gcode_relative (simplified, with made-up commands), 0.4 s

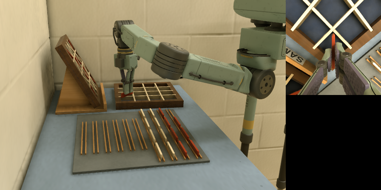R 598 -314 893, -2 3 -100, -53 85 4, 5. Base. Camera 956 851 1281, -33 -89 -32, -94 34 0

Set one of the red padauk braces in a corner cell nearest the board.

G91 G1 X0.4 Y-1.3 Z-4.1 A0.2 B0.0 C-0.3 S0.0
